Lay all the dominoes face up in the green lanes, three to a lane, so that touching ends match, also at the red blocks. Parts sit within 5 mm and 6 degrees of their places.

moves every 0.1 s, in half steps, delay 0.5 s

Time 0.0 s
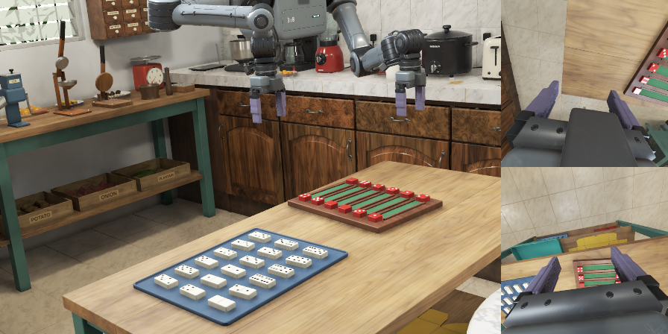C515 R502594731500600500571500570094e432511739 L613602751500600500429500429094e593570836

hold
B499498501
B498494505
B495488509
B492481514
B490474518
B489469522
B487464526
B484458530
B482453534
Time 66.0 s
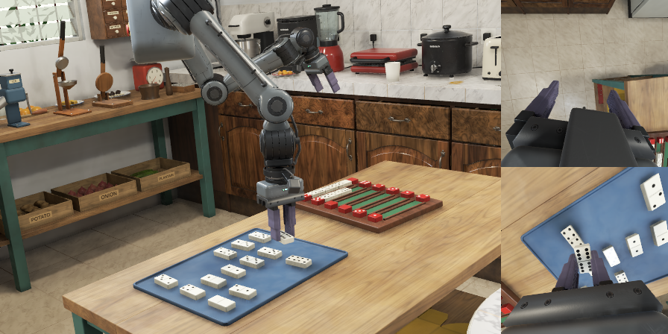C515 R503634597498600498410497456026e460505612 L560594842540591514549492413094e457583833

R548500592500534502500e540534512
R549500590500532502500e545534518
R554498595502534502500e550538523
R548502594501534504500e550542527
R547502589500534502500
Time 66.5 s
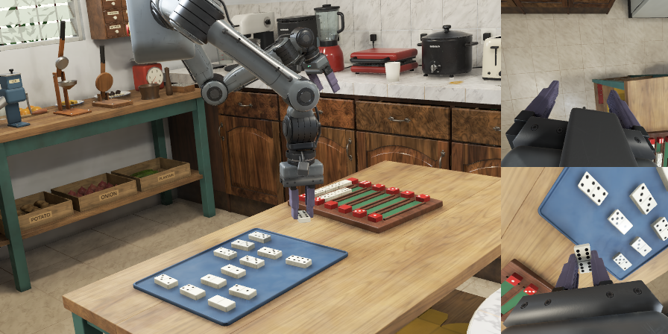C515 R516632622495600499401495487026e465511613 L560594842540591514549492413094e457583833

R548500592500532502500
R548500592502532502500
R547500589502534502500
R547502589502534502500
R548504592502532500500
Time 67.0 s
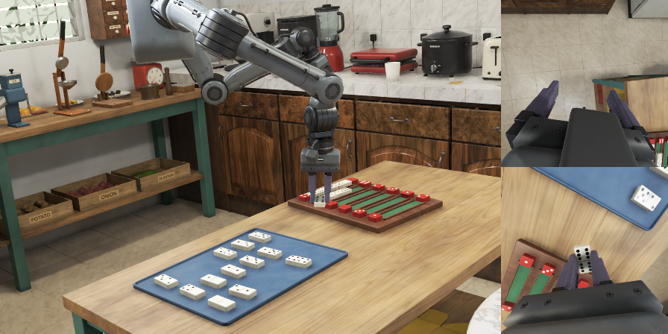C515 R530632647493600501402493519026e478521619 L560594842540591514549492413094e457583833

R548506592500532500500
R547512589500534502500
R547516589502532502500
R542518582502530500500
R536516571502526500500
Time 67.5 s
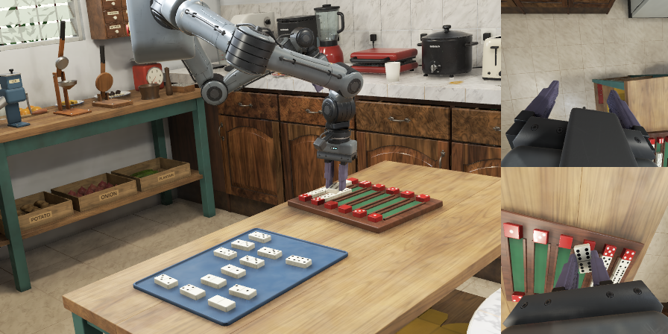C515 R543633673492600504413491548026e492533630 L560594842540591514549492413094e457583833

R528514553502520500500
R520510539500514500500
R512506523500508500500
R506502511
R504500501
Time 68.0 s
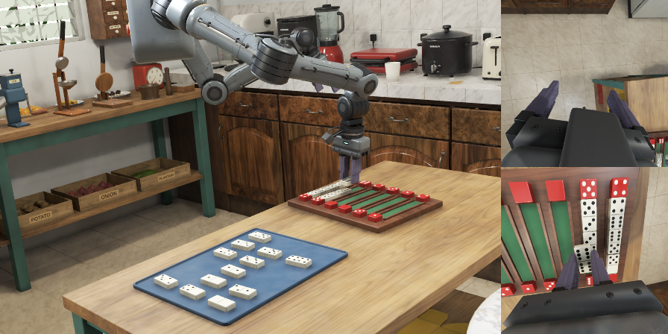C515 R555637697493599508432489572026e506542648 L560594842540591514549492413094e457583833

R502500500
R500502500500502500500
hold
hold
hold
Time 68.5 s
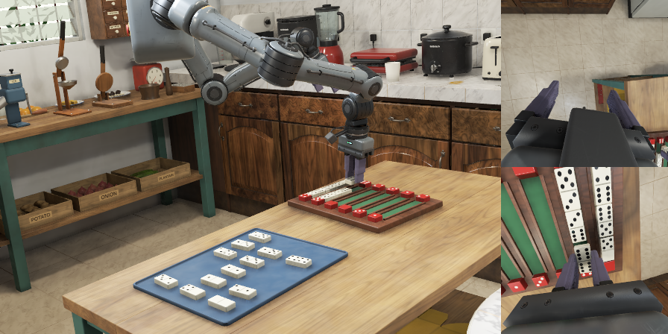C515 R559639705493599509439489578026e510545657 L560594842540591514549492413094e457583833

hold
R500512500
R500524500498498500500
R498526500
R500518500
R503510495
R503504495498500498500
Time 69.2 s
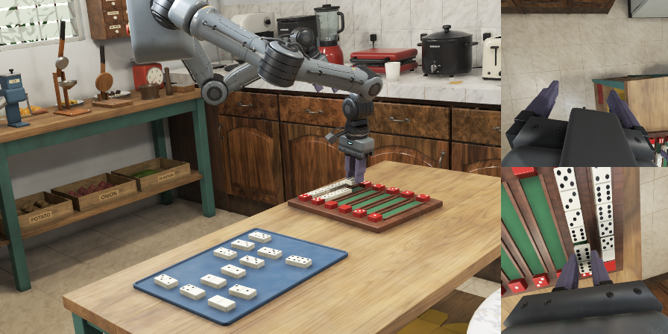C515 R559639705493599509439489579026e510545657 L560594842540591514549492413094e457583833

R500504498491500492500
R500504500484500487500e502496498
R500502500488500491500
hold
hold
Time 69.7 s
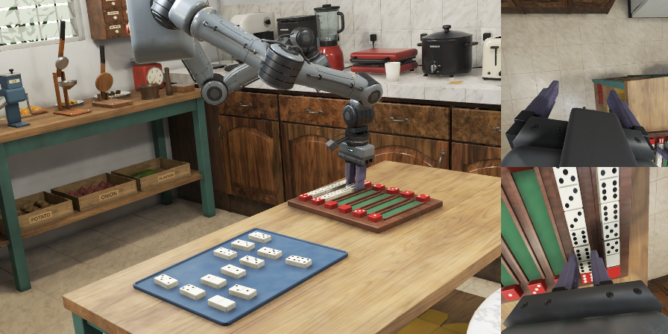C515 R560644704493599508439489578026e510547659 L560594842540591514549492413094e457583833

hold
hold
R500502498
R498502498
hold
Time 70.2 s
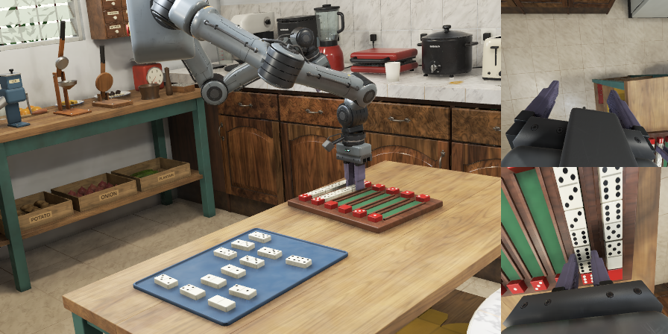C515 R560644704500600500438500579026e510546659 L560594842540591514549492413094e457583833

hold
R500502498500500500510
R500502498498500500508
hold
R500502498500500500500
R500498502500500500508
R500480500
R498464500
R491460486500496500500
R481468476500490500500
